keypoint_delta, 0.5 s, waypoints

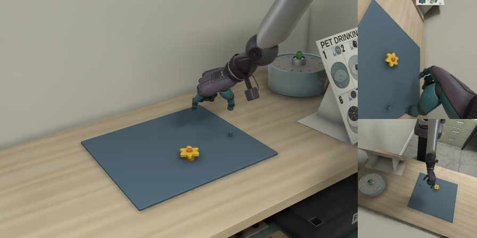R 68 517 1076, 2 87 49, -100 0 4, 54, tips 15 0 124, 15 95 125, 6 43 74, -10 40 66, -21 39 60. Base. Camera 636, -2 45 89, 100 5 0

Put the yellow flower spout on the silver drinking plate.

R434543418498500506489499497t500500500i500500500m500500500l500500500 B500500500
